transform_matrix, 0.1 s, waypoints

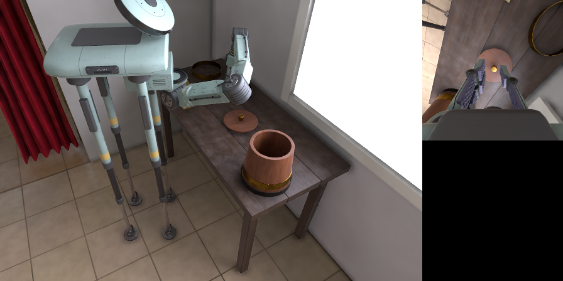R 520 148 254, -10 0 -99, 60 80 -6, 30. Base. Camera 293 -1200 1103, 7 72 -69, 100 -8 1
matrix: -0.791 0.603 -0.101 0.520 0.606 0.795 0.000 0.148 0.080 -0.061 -0.995 0.254; gripper: 0.030
base: 0.000 0.000 0.000

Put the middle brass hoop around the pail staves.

matrix: -0.877 0.473 -0.087 0.489 0.477 0.879 -0.028 0.276 0.063 -0.066 -0.996 0.239
base: 0.001 0.000 -0.001
